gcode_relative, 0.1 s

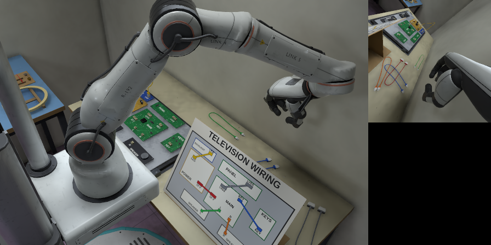R 620 -197 267, 26 -2 -97, 8 100 0, 10, tips 24 44 154, 25 90 157, 9 61 106, -14 57 94, -30 56 84. Base. Camera -135 -604 967, 47 57 -67, 77 -63 0

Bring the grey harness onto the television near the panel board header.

G91 G1 X0.1 Y-0.3 Z-0.1
M100 (base) -4.4 -24.4 -0.1
